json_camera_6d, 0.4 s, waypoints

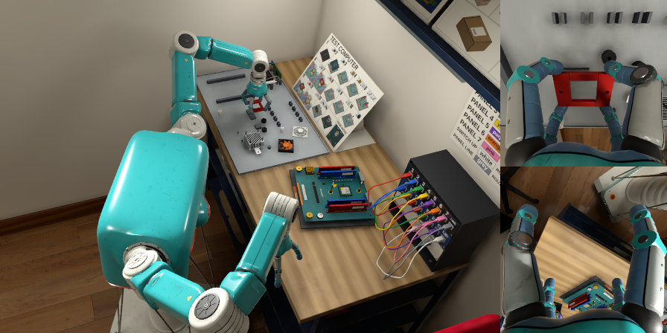R 59 245 1255, -5 68 73, -14 -73 67, 126, tips 0 -73 123, 72 0 123, 0 72 123, -72 0 123. L 24 -249 1933, -4 67 74, 91 34 -25, 68, tips 0 41 123, 41 0 123, 0 -41 123, -41 0 123. Base. Camera 1326, 5 -68 -73
{"right": {"position": [0.059, 0.245, 1.255], "rotation": [-0.988, 0.069, -0.137, -0.144, -0.730, 0.668], "gripper": 0.126, "thumb": [0.000, -0.073, 0.123], "index": [0.072, 0.000, 0.123], "middle": [0.000, 0.072, 0.123], "ring": [-0.072, 0.000, 0.123]}, "left": {"position": [0.024, -0.249, 1.933], "rotation": [0.422, -0.663, 0.618, 0.905, 0.342, -0.252], "gripper": 0.068, "thumb": [0.000, 0.041, 0.123], "index": [0.041, 0.000, 0.123], "middle": [0.000, -0.041, 0.123], "ring": [-0.041, 0.000, 0.123]}, "base": [0.000, 0.000, 0.000]}

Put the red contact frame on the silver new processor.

{"right": {"position": [0.060, 0.245, 1.255], "rotation": [-0.988, 0.069, -0.137, -0.144, -0.730, 0.668], "gripper": 0.126, "thumb": [0.000, -0.073, 0.123], "index": [0.072, 0.000, 0.123], "middle": [0.000, 0.072, 0.123], "ring": [-0.072, 0.000, 0.123]}, "left": {"position": [0.123, -0.163, 1.841], "rotation": [0.490, -0.628, 0.605, 0.870, 0.391, -0.299], "gripper": 0.053, "thumb": [0.000, 0.028, 0.120], "index": [0.020, 0.000, 0.118], "middle": [0.000, -0.020, 0.118], "ring": [-0.021, 0.000, 0.118]}, "base": [0.000, 0.000, 0.000]}
